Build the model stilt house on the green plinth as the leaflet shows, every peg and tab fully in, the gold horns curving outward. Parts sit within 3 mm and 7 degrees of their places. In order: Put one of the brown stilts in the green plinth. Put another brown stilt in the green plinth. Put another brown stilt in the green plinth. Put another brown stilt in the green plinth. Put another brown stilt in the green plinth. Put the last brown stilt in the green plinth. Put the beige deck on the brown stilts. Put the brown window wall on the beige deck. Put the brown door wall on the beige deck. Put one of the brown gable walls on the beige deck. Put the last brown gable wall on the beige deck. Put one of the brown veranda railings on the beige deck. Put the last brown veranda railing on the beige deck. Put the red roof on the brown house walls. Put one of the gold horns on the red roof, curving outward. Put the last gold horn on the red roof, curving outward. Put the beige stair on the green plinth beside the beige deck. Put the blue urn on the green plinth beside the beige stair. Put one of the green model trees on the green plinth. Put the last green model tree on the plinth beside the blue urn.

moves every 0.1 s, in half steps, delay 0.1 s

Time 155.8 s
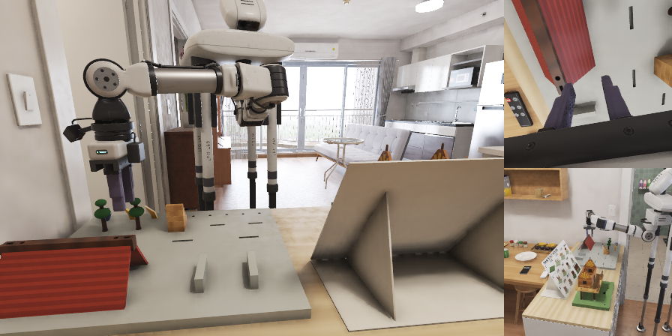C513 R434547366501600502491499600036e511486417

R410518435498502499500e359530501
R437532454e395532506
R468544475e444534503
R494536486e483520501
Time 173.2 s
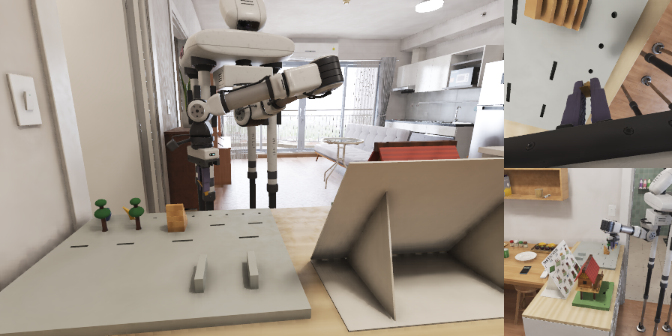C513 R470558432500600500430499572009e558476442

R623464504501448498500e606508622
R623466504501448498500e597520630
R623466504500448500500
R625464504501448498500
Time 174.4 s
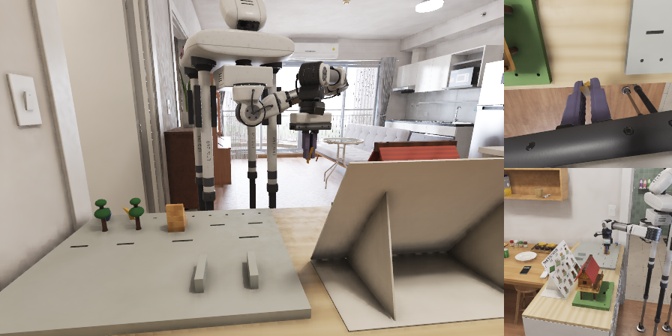C513 R545536434500600500405500470009e584475514

R621462501501448498500
R622464499501448498500e490484526
R622464493501448498500e491482514
R623464491501448498500e493480496
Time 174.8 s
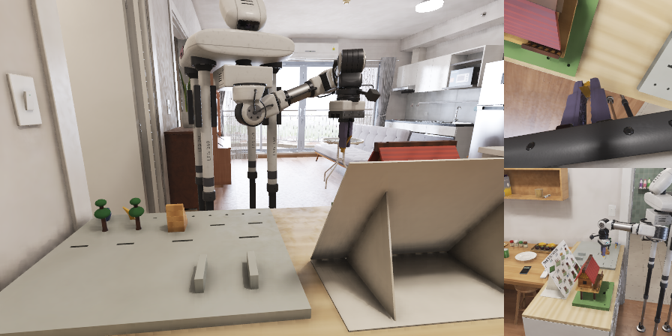C513 R571528434499600500423500436009e581473523

R621464484501448498500e497484482
R620464480501448498500e502486469
R619464475499450497500e504488455
R619464471499450497500e504490442
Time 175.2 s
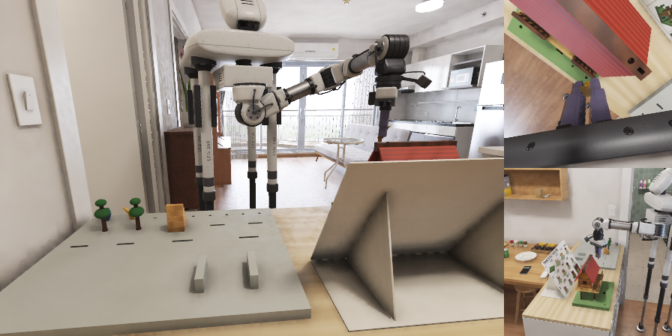C513 R600519430500600500456500410009e581469518

R618466467501450498500e504494428
R617466464501450498500e504496415
R615470463501450498500e501502406
R605480467501454498500e498512401
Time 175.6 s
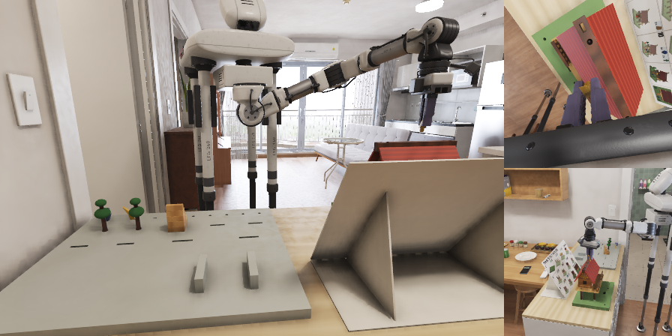C513 R625512424499600501492501400009e582468501

R573510475501468498500e500520429
R539536483499484497500
R515532492499494497500
R505512497501498498500
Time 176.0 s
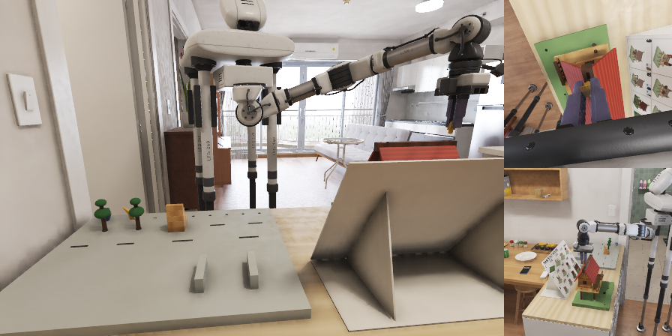C513 R636515420500600501508501400009e582472491

hold
R499500497
hold
hold
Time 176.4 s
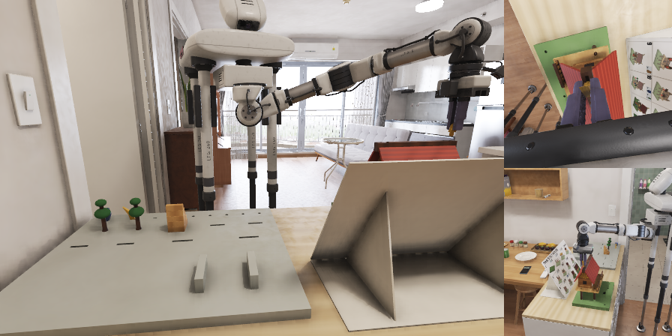C513 R636516420501600501508501400009e582472491

R500502500
R501506503
R501510503499500502500
R502510501
R500510500
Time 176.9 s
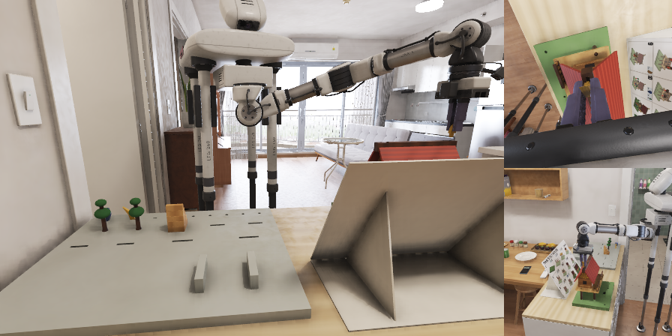C513 R636517420500600501508501400009e583473491

R500512500
R500512500
R502510501
R502510501
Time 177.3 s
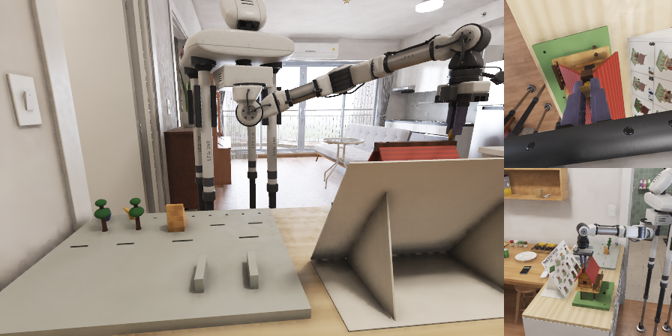C513 R636520420500600501508501400009e583475492

R499512502
R499512502
hold
hold
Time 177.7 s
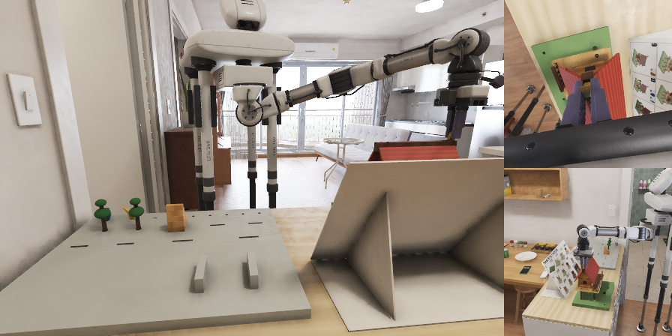C513 R636522421500600501508501400009e584475493

R500502500500500500516
hold
hold
hold
hold
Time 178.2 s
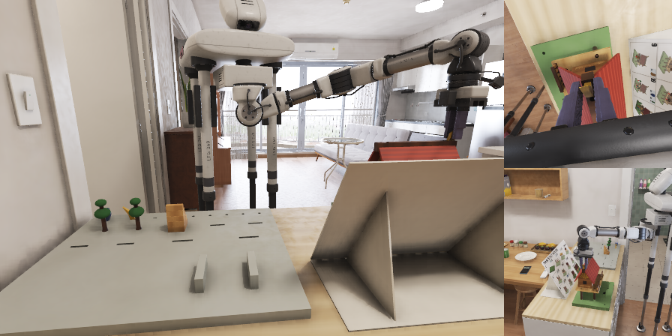C513 R636522421500600501508501400024e584476493

hold
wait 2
R498476499
R496454501
R475440505500508500500e486462510
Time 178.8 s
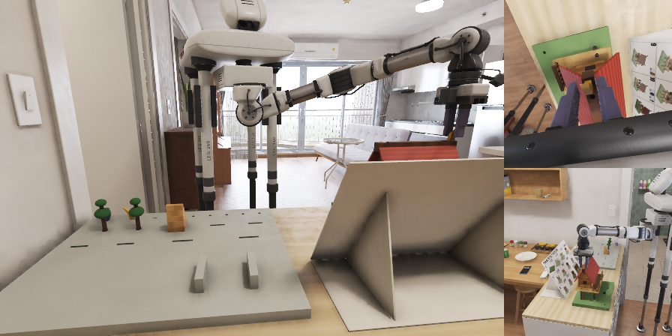C513 R636519421500600501508501400025e583475493

R450446511500520500500e488460536
R417478522500534500500e494472572
R395512527500542500500e498488592
R383530530500546500500e496494591
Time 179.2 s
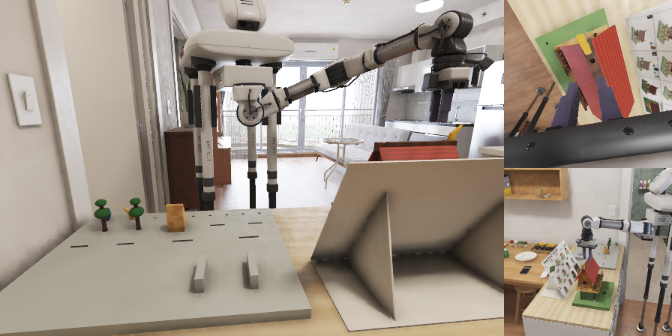C513 R620512425500600501486501401025e581467505

R381534529500548500504e498506579
R379534528499548502500e506532565
R380534527501548503500e508540553
R381534523501548503500e504530539
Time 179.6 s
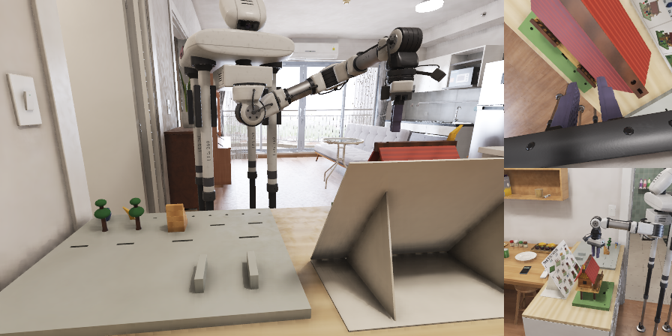C513 R598518430501600500457500410025e581470517

R379534518499548502504e500516527
R376534513499548502500
R377534509501548503497
R377534504502548501500e509516484
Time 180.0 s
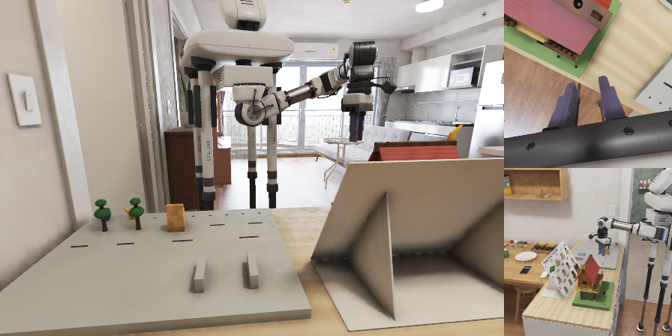C513 R573525434501600500429501430029e582474523

R378534501500548500500e507508471
R377534498499548502507e510510457
R377532496501548503500e512510443
R376532494501548503500e511508426
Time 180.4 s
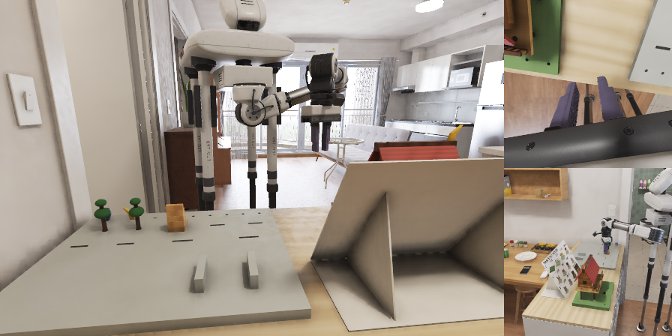C513 R547532434501600500409501459026e584476518

R376534494499548502500e507508414
R378534494499548502500e498504401
R378532494500548500500e494502389
R378532494500548500500e483500377
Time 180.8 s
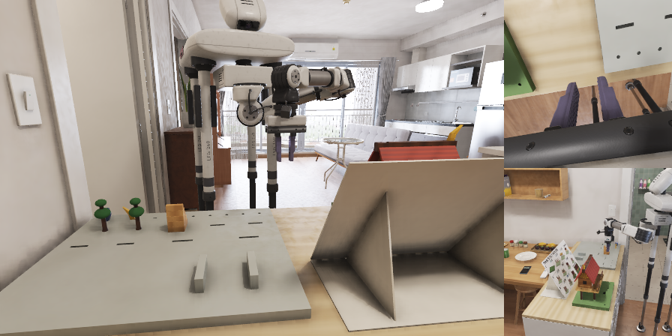C513 R521539433501600500400501493026e585477500

R378532494501548503500e471502369
R378532494501548503500e458502364
R378532494499548502500
R378532494500548500500
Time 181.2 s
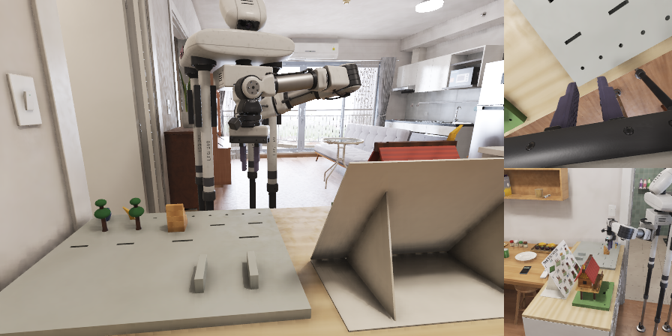C513 R495546432501600501404501528026e578477472

R378532494500548500500
R378532494499548502500
R377532496499546502500e393514390
R377532496499546502500e387518401
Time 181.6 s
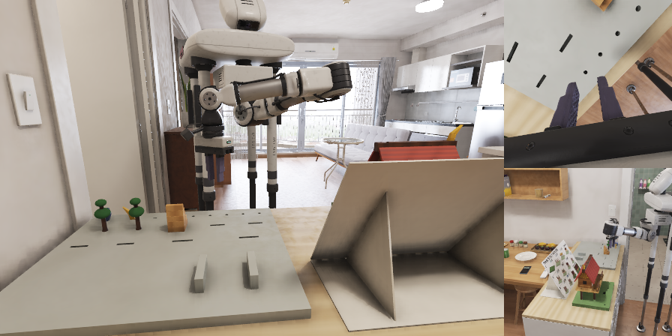C513 R469553431501600500420501560026e561480443

R378532494500548500500e381524411
R378532494502548501500e377528425
R378532494499548502500e377528439
R378530494499548502500e377528452
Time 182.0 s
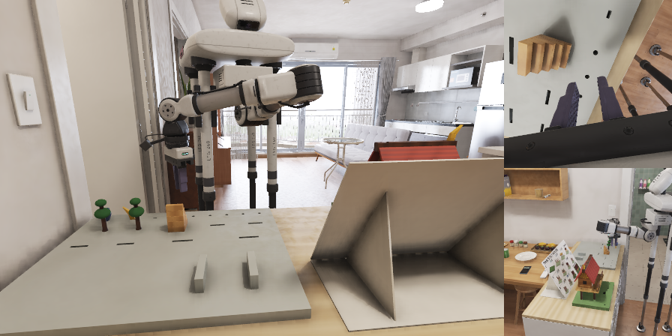C513 R443560431501600501445500584026e535485424

R380530495500546500500e376534462
R382530494500546500500e383534473
R391530494499542502500e394526485
R413524495499534502500
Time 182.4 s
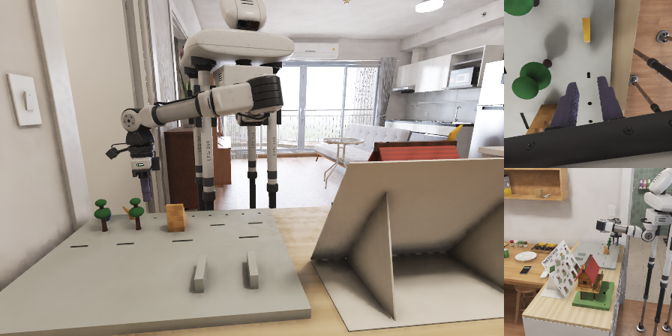C513 R418567430502600501477500597026e508491416

R439516495499524502500
R468506496499512502500
R490502497499504502500
hold
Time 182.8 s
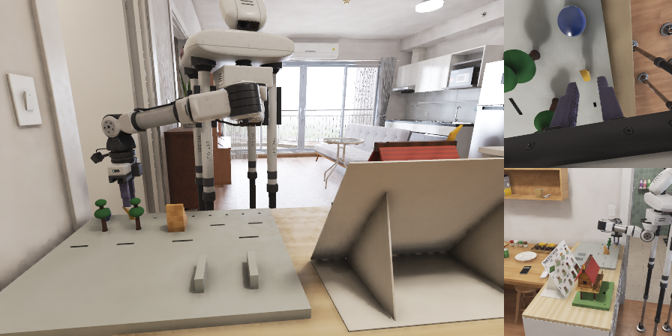C513 R407570429501600500492500600026e494495415

hold
R501526498
R501550496
R501552498e496522499
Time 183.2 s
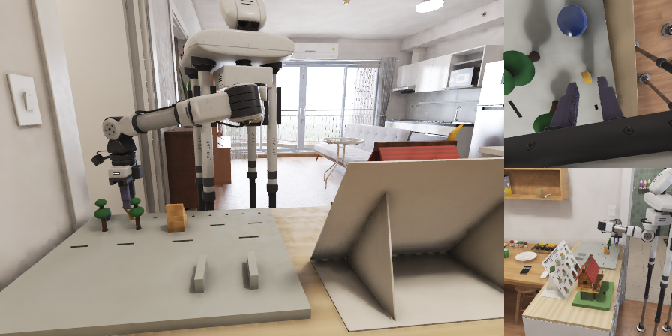C513 R407573429501600500492500600026e494496415

R501538498
R500520500
R500508500
hold
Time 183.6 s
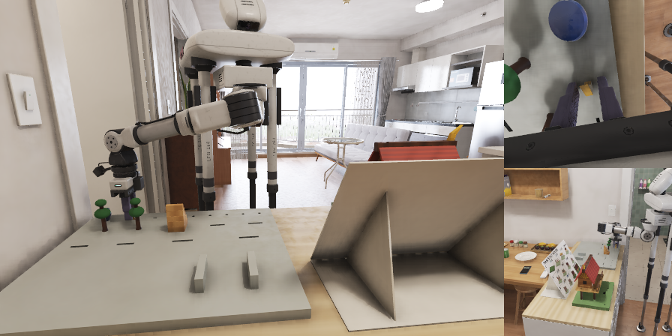C513 R407580429501600500492500600026e494500414

R500500500500500500474
hold
hold
hold
hold
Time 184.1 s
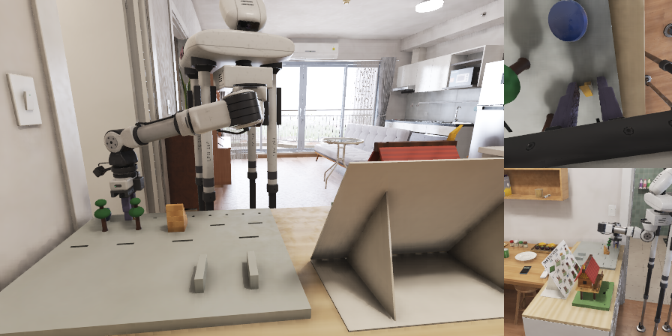C513 R407580429501600500492500600018e494500414

hold
hold
hold
R500484500
R503466499
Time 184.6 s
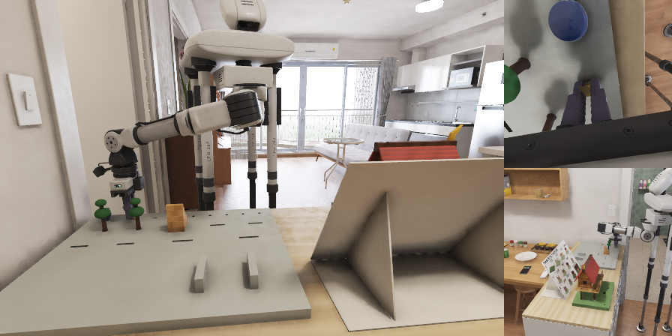C513 R407579429501600500492500600009e494500415

R518454497
R540452498
R575454495e580466505
R605460494e610464512
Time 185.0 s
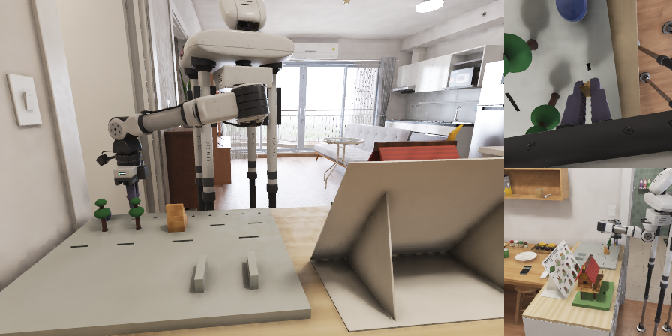C513 R413570429501600500492500600009e499496415

R620460492e621468522
R623460491e624468534
R623460491e626470545
R625460492e629476556
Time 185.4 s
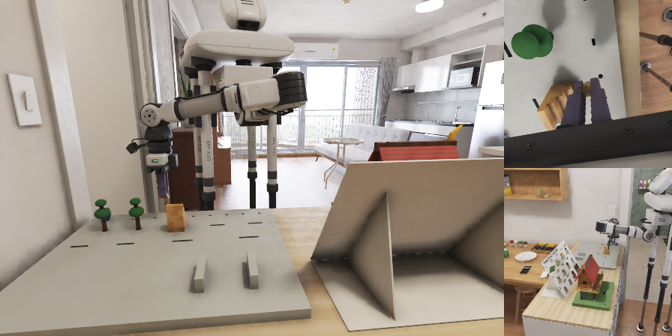C513 R441561426500600500492500600009e530487422

R625460492e623478567
R623460491e618480578
R623460491e612482589
R625460490e603490596
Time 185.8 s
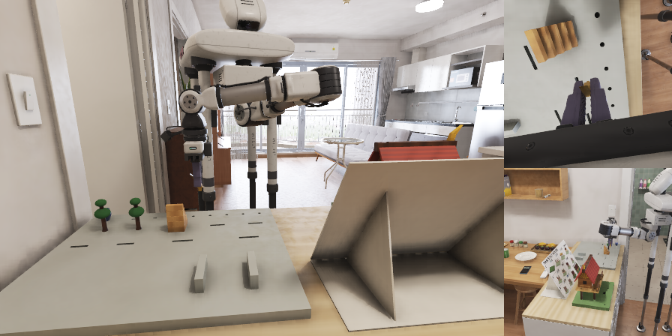C513 R467552424500600500492500600009e556483438

R625460492e597492605
R623460491e585494609
R623458491e573498612
R623458491e561502610
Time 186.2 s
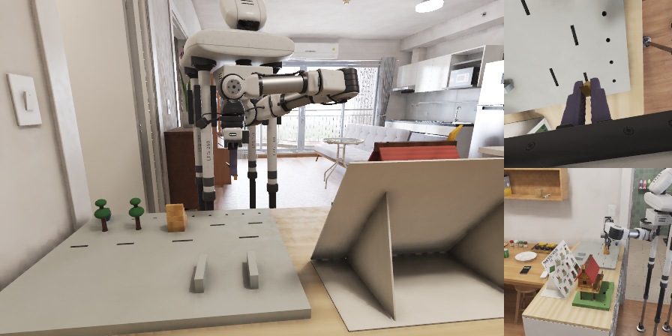C513 R490544423500600500492500600009e571482455

R623460491e550502606
R623460491e540508599
R623460491e529506591
R623460491e522506583
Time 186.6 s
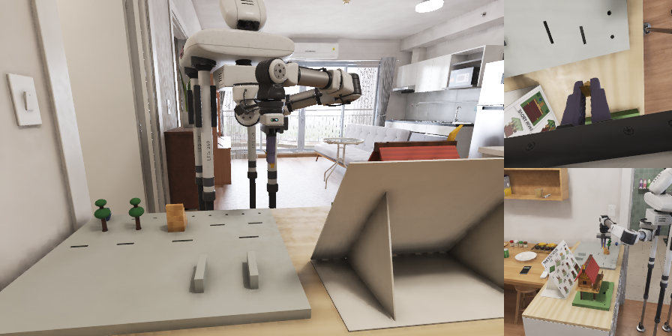C513 R519535421500600501492499600009e584484483

R623458491e515502572
R623458491e509500562
R621460491e500472559
R621460491e494462551
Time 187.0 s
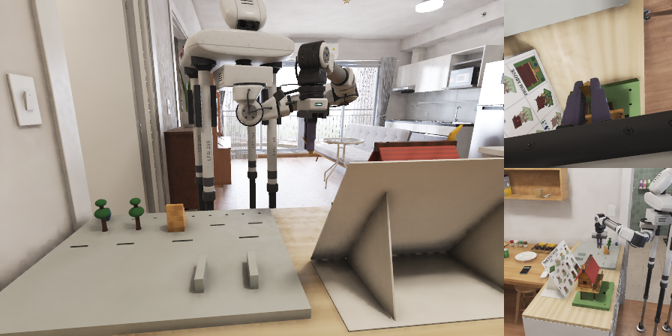C513 R545526419500600501492499600009e586482497

R623458491e495474536
R623460491e499492523
R618460492e499494510
R609466493501498498500e497490503
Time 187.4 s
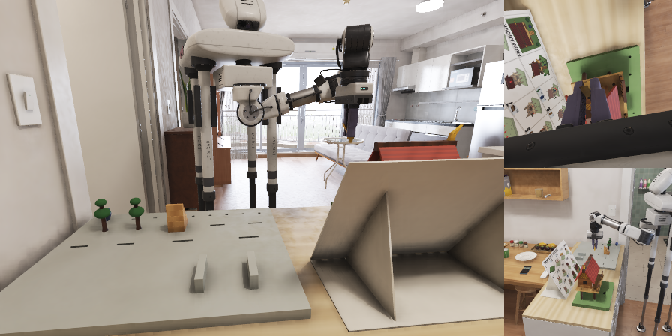C513 R568518417500600501492499600009e586479503

R584486493e495484503
R557506493e494480504
R528512497e495484503
hold
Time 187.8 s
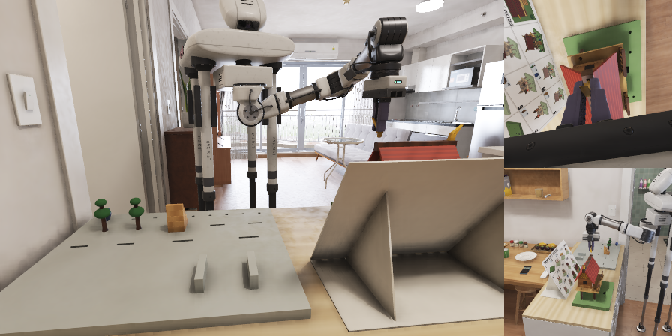C513 R584516416500600501491499600009e584476504

hold
hold
hold
R499502497
R499504497
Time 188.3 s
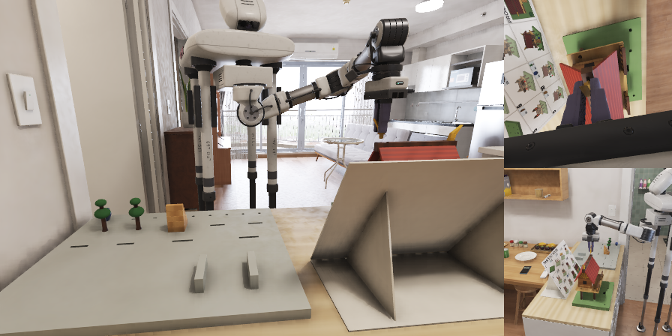C513 R584517416501600501491499600009e584476504

R500508500499502502500
R500510500
R500510500500500500500
R500512500
